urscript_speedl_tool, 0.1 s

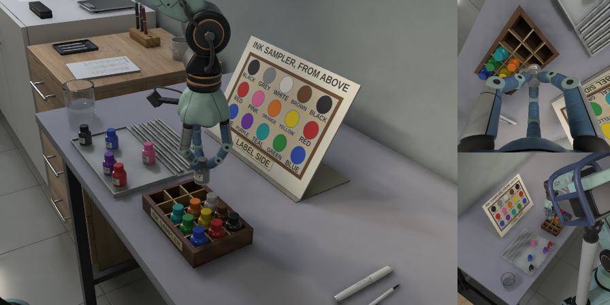R -28 478 780, 0 100 0, 65 0 76, 15, tips 0 -15 146, 14 8 146, -13 8 145. Base. Camera 1343, 2 51 86, 100 -4 0

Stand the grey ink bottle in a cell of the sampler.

speedl(in_tool([-0.002, -0.005, 0.041, 0.00, 0.00, -0.04]), a=5)
rq_move(254)
set_thumb([0.000, 0.000, 0.000])
set_index([0.000, 0.000, 0.000])
set_middle([0.000, 0.000, 0.000])
set_base([0.000, 0.000, 0.00])
